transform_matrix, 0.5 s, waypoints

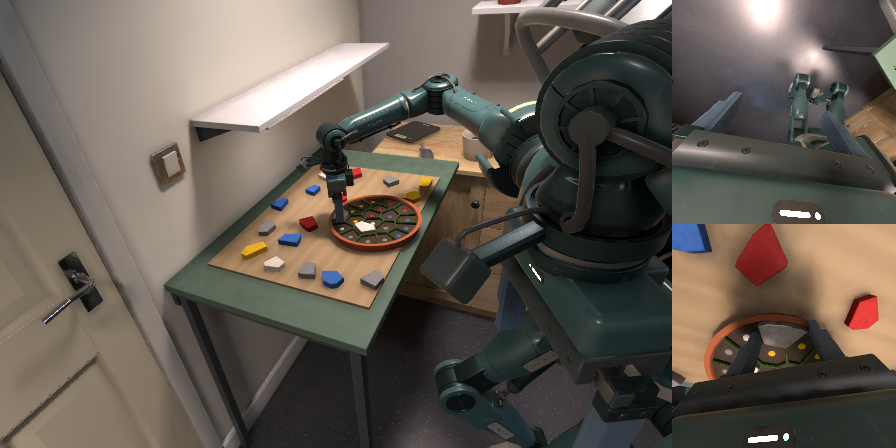R 418 -446 47, 0 0 -100, 0 -100 0, 66. L 284 306 347, 0 0 -100, 0 -100 0, 110. Base. Camera 423 489 626, 1 -83 -55, -99 6 -10
right matrix: 1.000 -0.003 0.003 0.418 -0.003 -1.000 -0.003 -0.446 0.003 0.003 -1.000 0.047; gripper: 0.066
left matrix: 1.000 0.000 0.000 0.284 0.000 -1.000 0.000 0.306 0.000 0.000 -1.000 0.347; gripper: 0.110
base: 0.000 0.000 0.000

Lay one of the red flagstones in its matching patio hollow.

right matrix: 0.968 0.130 0.215 0.465 0.126 -0.991 0.035 -0.441 0.218 -0.007 -0.976 0.070
